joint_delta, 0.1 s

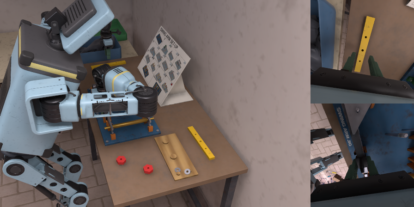R joints 116 15 -95 132 -94 87 26, 284 -23 71, 0 0 -100, 100 1 0, 27. L joints 99 87 -76 106 88 -86 20, 409 516 73, 0 0 -100, 4 -100 0, 38. Torso joints 398. Base. Camera 96 -1270 1036, 27 76 -60, 95 -32 2

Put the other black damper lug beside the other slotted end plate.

R495500494499491497499473 B500500500
